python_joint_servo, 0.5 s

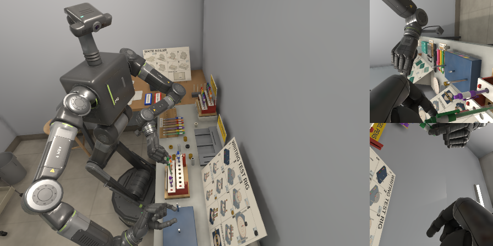R joints 39 72 -84 68 -136 -83 139, 458 -431 234, 97 21 16, -26 87 42, 9, tips 15 30 124, 16 64 125, 6 44 74, -10 41 66, -21 39 60. L joints 56 2 -89 111 6 -70 1, 354 -193 215, 76 -3 -65, 3 100 -2, 2, tips 16 -34 124, 16 -57 125, 7 -45 63, -10 -43 56, -22 -42 51. Torso joints 384. Base. Camera 599 -689 928, -21 71 -67, 97 25 -4
right.servo_j([0.674, 1.252, -1.470, 1.195, -2.380, -1.457, 2.421])
right.gripper.move(0.009)
right.move_thumb(0.015, 0.030, 0.124)
right.move_index(0.016, 0.064, 0.125)
right.move_middle(0.006, 0.044, 0.074)
right.move_ring(-0.010, 0.041, 0.066)
right.move_little(-0.021, 0.039, 0.060)
left.servo_j([0.976, 0.030, -1.551, 1.936, 0.109, -1.225, 0.013])
left.gripper.move(0.002)
left.move_thumb(0.016, -0.034, 0.124)
left.move_index(0.016, -0.057, 0.125)
left.move_middle(0.007, -0.045, 0.063)
left.move_ring(-0.010, -0.043, 0.056)
left.move_little(-0.022, -0.042, 0.051)
torso.move(0.384)
base.move(0.000, 0.000, 0.000)

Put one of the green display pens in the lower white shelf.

right.servo_j([0.674, 1.251, -1.470, 1.194, -2.380, -1.458, 2.421])
right.gripper.move(0.010)
right.move_index(0.015, 0.065, 0.125)
right.move_middle(0.006, 0.044, 0.073)
left.servo_j([0.973, 0.042, -1.556, 1.925, 0.116, -1.199, 0.040])
left.gripper.move(0.000)
left.move_thumb(0.016, -0.045, 0.120)
left.move_index(0.018, -0.047, 0.121)
left.move_ring(-0.011, -0.043, 0.056)
left.move_little(-0.021, -0.042, 0.051)
